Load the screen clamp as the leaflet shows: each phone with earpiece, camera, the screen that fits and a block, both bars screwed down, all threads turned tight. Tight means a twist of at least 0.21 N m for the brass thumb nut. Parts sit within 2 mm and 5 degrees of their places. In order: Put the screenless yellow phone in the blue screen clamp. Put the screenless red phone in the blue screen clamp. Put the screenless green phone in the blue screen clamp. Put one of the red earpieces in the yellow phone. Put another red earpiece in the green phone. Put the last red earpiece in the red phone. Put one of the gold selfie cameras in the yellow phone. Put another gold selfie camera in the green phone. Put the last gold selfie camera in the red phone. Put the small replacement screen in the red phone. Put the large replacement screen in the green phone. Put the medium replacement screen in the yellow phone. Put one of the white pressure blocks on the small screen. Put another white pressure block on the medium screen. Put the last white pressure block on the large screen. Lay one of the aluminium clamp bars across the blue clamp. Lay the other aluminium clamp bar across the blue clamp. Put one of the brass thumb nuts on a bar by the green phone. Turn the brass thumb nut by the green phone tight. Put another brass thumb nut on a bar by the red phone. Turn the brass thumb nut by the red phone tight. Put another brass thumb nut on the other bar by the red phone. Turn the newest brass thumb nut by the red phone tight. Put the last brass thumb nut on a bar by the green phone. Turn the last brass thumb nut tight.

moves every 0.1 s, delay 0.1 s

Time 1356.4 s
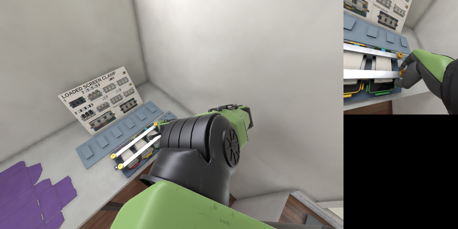C553 R486671345499600498475502597021t515525624i517577627m506544574r490540566e562596319 E432553

R522502518501501499500i499488498
R507500521502500502500i500490498
R492500517502500503500i500497500
R483500510502500502500i499501501
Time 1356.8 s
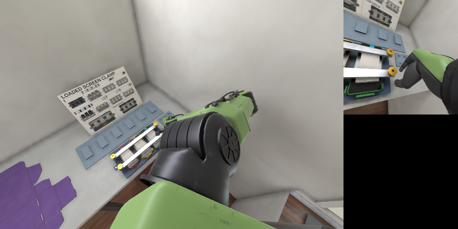C553 R492672352499600500475500597016t515525624i516567624m506544574r490540566e562585326 E432553

R474500500502501500500
R469499493501501499500
R473498485499500500500
R483498483498499500500t510509500
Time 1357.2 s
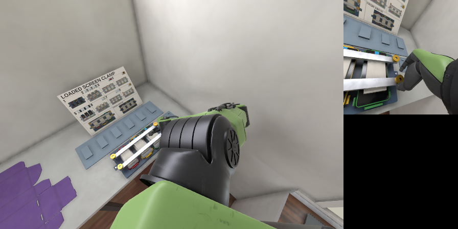C553 R482672351499600501476499597024t509517625i515570626m506544574r490540566e558596321 E432553

R498500482497500499500t505506500
R511500483497500500500t501501500
R525500491498500499500t499499500
R531500501500500498500
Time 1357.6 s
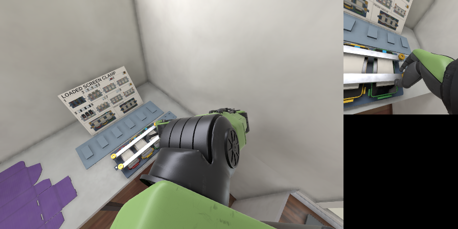C553 R483671344500600497475502597016t516525624i515570626m506544574r490540566e560600316 E432553

R530502510
R525502513501502498500i498489498
R510500517502501502500i500488498
R496500520502500503500i500496499
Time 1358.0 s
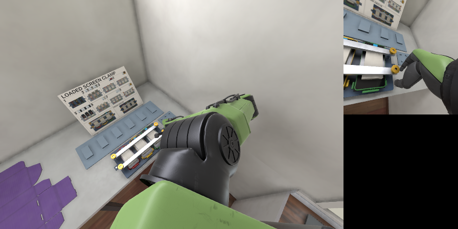C553 R493672348501600498476502597018t515524624i515570625m506544574r490540566e563587324 E432553

R483500515503500502500i500500501
R474500505i500502501
R472499496i500501500
R472498489500500500500t507504500
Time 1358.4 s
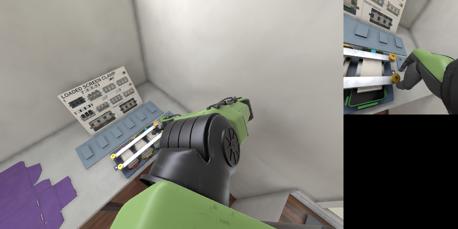C553 R486672353499600501476498597023t507519624i515569626m506544574r490540566e561591323 E432553

R481499483498500500500t510509500
R493500479497499499500t508510499
R508500482497499499500t501502500
R517499489498500500500t499499500
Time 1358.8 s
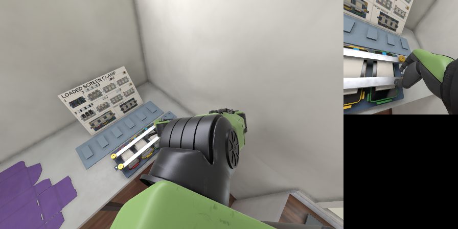C553 R481672345500600498475502597015t517526624i515569625m506544574r490540566e559601316 E432553

R526500499499501499500
R530501507500501498500
R529502515501501497500
R520501517501501500500i498488499
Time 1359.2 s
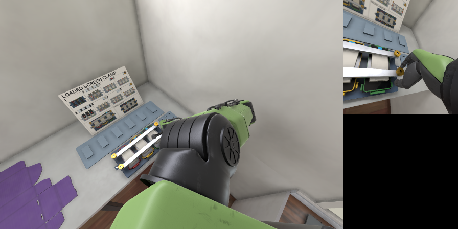C553 R491671346501600498475502597021t516525624i515577626m506544574r490540566e564592321 E432553

R508500511
R500500504i500499500
hold
hold
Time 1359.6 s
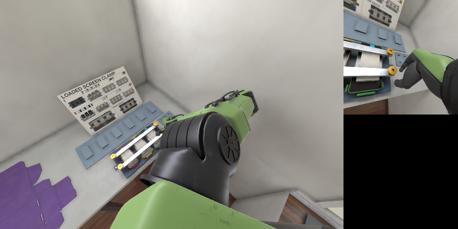C553 R493672350500600499476501597017t515524624i515569625m506544574r490540566e563585326 E432553

hold
R501500500500500500500
hold
hold
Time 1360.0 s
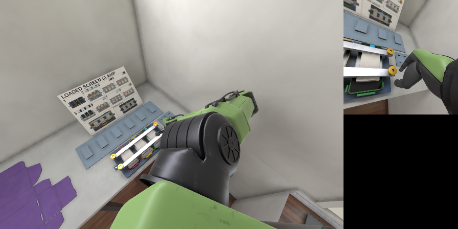C553 R493672350500600499476501597017t516525624i515569625m506544574r490540566e563585326 E432553

hold
hold
R496500507501500501500
R489500513502500502500
R478500508502500501500
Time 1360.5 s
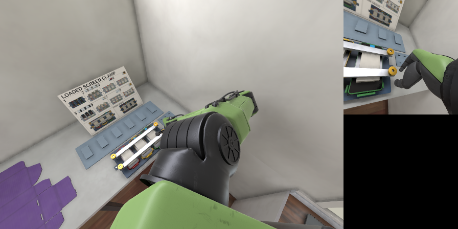C553 R492672351500600500476500597017t516524624i515569625m506544574r490540566e563585326 E432553

R470500499502500500500
R470499492500500500500
R476498488499500500500t509506500
R488499484498500500500t510511500
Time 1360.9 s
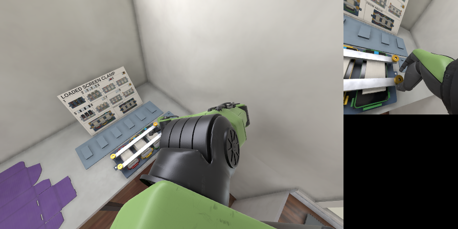C553 R483672352500600501476498597026t508516624i515569625m506544574r490540566e558597320 E432553

R501500480497500500500t504505500
R512500483497500500500t500501500
R519500490t498499500
R525500500500500499500
